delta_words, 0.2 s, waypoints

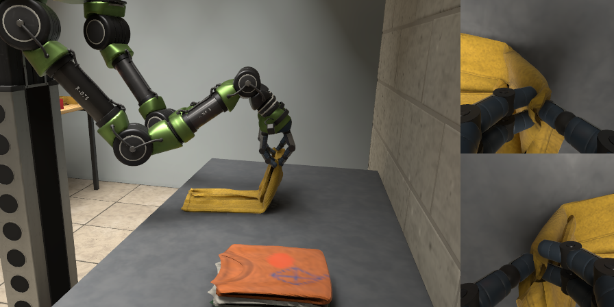R 139 308 1068, 11 99 4, -98 10 17, 1, tips 0 -9 144, 12 9 146, -12 9 146. L 145 308 1198, 11 99 -5, 99 -11 8, 0, tips 0 9 143, 12 -9 145, -12 -8 145. Base. Camera 1268, 0 26 97, 100 -1 0

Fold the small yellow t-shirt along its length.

R left 17 up 5 away 1 tipaway 0 close 1t500501500i500500500m500499500 L left 17 up 5 close 1t500495498i500504499m500503498 B500500500
